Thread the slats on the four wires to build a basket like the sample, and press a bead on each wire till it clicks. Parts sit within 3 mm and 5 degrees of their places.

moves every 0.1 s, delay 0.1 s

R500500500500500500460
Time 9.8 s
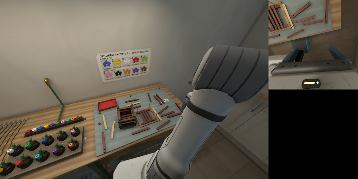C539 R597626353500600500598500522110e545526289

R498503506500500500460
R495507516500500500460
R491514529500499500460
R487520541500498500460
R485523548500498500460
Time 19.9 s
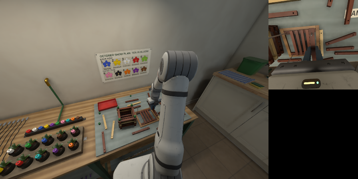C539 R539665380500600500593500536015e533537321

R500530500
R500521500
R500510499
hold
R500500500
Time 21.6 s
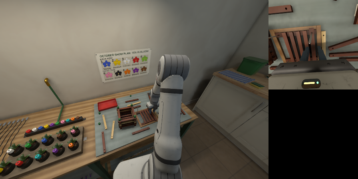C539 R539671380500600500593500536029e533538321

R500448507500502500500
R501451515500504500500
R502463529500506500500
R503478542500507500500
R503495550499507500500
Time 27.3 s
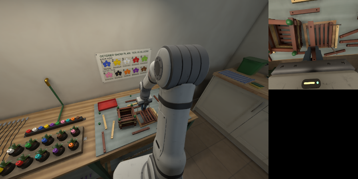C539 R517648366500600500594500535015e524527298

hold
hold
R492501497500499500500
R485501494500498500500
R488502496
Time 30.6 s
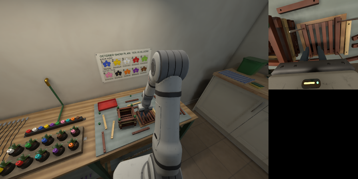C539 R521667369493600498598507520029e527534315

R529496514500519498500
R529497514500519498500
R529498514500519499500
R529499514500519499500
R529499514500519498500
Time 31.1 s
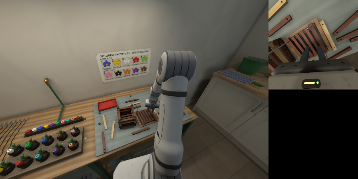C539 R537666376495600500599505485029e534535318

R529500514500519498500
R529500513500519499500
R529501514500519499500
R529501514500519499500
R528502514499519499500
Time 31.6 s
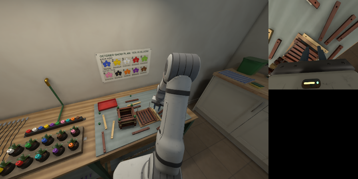C539 R552666384497600501588503452029e540539322

R529503513499519499500
R529504514499519498500
R529506513499519498500
R526509512500515499500
R521513510500509500500
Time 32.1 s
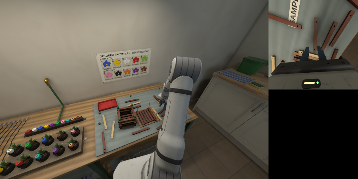C539 R567668391500600500566500425029e548545328

R513511506500504500500
R505506502
R501501500
hold
hold
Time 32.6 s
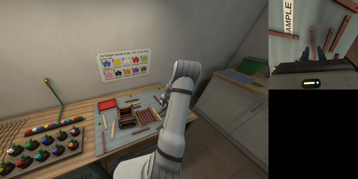C539 R572672393500600500561500421029e550547331

R500506500
R500512500
R500518501
R500518500
R500514500
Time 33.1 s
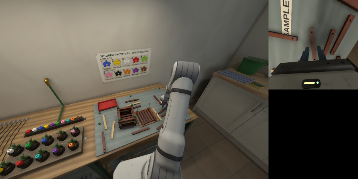C539 R572678393500600500562500421029e551551334

R500510500
R500505500
hold
hold
hold
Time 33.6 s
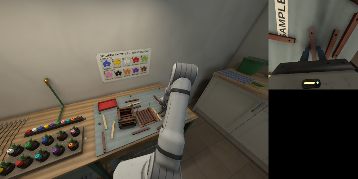C539 R572681393500600500562500421029e552552336

R500500500500500500471
hold
hold
hold
hold
hold
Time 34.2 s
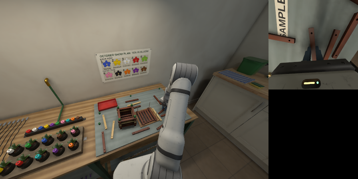C539 R572681393500600500562500421015e552552336

R500495500
R500485500
R498472499500502500500
R496460499500504500500
R490454498500505500500
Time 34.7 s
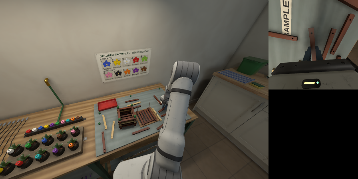C539 R571671393500600500559500420015e549547330

R483452497500506500500
R474456495500507500500
R466463494500507500500
R459472493499507500500
R454480492499507501500
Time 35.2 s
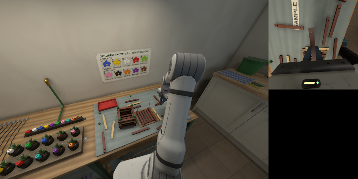C539 R556650390501600500549500413015e539536317

R451486491500507501500
R450492490500507500500
R450496491500507500500
R451500492500507501500
R460505493500505501500
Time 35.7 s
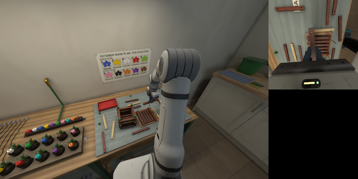C539 R530646385501600500537500407015e528532311

R473509495
R486510497
hold
hold
hold
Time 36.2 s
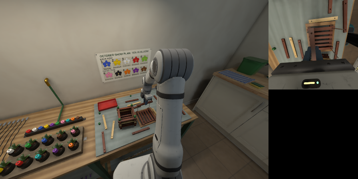C539 R523649384500600500536500407015e526532312

R500500500
R499500501
R497501507500501500500
R495501512
R496503510
R498505504
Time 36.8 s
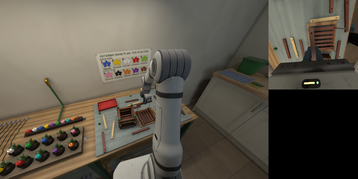C539 R521650387500600500535500406015e525533314

R500507500
R500509499
R500513499
R500518500
R500526500
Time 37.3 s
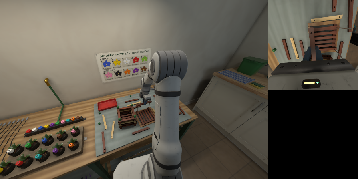C539 R521655388500600500535500406015e525535318

R500532500
R500535500
R500534500
R500527500
R500519500
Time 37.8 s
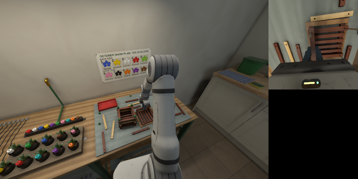C539 R521672388500600500535500406015e524542329

R500509499
hold
hold
R500500500500500500510
R500500500500500500509
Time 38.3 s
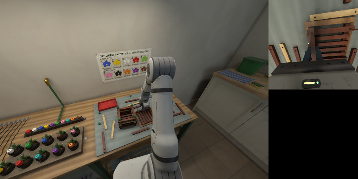C539 R521675388500600500535500406015e524543330

hold
hold
R500494500
R501483500
R502468499
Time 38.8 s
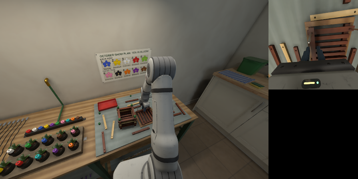C539 R521672388500600500535500406024e524542328

R505455499
R511449499
R520450498
R531458497
R542470495
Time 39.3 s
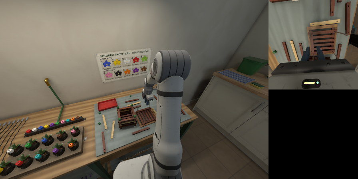C539 R530648387500600501535501406024e528533313

R550486494
R554500494
R555510494
R554517494
R551523494
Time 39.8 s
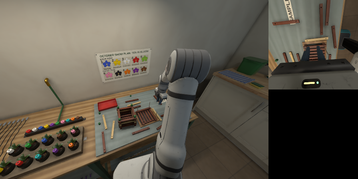C539 R557648383499600500535501406024e539533312

R548528495
R543534495
R535540496
R524540497
R512533498
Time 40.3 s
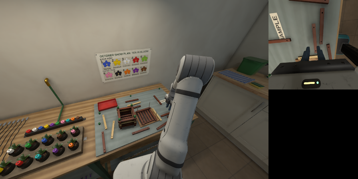C539 R577667381499600500535500406024e551541322

R504521499
hold
R500501500
hold
R500500500
R500503500
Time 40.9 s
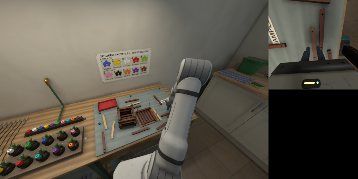C539 R579672381500600500535500406024e553544325

R501509500
R501515500
R500518500
R500516500
R500513500
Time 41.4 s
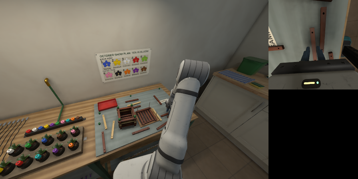C539 R579679381500600500535500406024e555547329

R500508500
hold
hold
hold
R500499500500500500476
hold
